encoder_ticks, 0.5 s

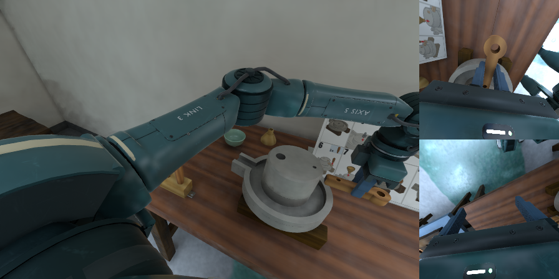R joints -7 109 26 121 -64 95 -142, 328 -351 310, 0 0 -100, 0 100 0, 110. L joints 95 1 -98 59 -82 86 -18, 538 -27 176, 0 -1 -100, -97 -25 0, 20. Torso joints 400. Base. Head 42 38. Camera 93 58 541, 58 53 -62, 68 -74 0
1968,3291,2343,3424,1318,3130,429,110,3130,2063,938,2721,1120,3026,1838,20,400,0,0,2048,2531,2482

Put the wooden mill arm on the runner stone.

1967,3291,2343,3424,1318,3130,429,110,3133,2093,937,2767,1118,3022,1853,9,400,0,0,2048,2531,2482
